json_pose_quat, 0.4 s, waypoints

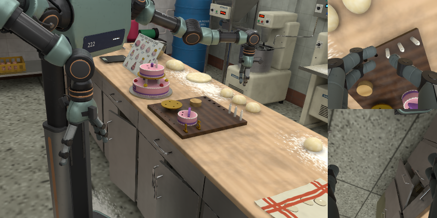R 360 -358 267, 0 0 -100, 0 100 0, 126, tips 0 -75 146, 12 74 147, -12 74 147. L 484 694 199, 1 0 -100, 50 -87 0, 18, tips 0 18 145, 12 -17 147, -12 -17 146. Base. Camera 901 -883 727, -45 79 -41, 85 52 6
{"right": {"position": [0.360, -0.358, 0.267], "rotation": [0.001, 0.000, -1.000, 0.000], "gripper": 0.126, "thumb": [0.000, -0.075, 0.146], "index": [0.012, 0.074, 0.147], "middle": [-0.012, 0.074, 0.147]}, "left": {"position": [0.484, 0.694, 0.199], "rotation": [0.002, -0.966, -0.258, -0.004], "gripper": 0.018, "thumb": [0.000, 0.018, 0.145], "index": [0.012, -0.017, 0.147], "middle": [-0.012, -0.017, 0.146]}, "base": [0.000, 0.000, 0.000]}

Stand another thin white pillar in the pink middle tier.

{"right": {"position": [0.360, -0.359, 0.267]}, "left": {"position": [0.453, 0.641, 0.108], "rotation": [0.003, -0.967, -0.253, -0.003], "gripper": 0.019, "thumb": [0.000, 0.019, 0.146]}}
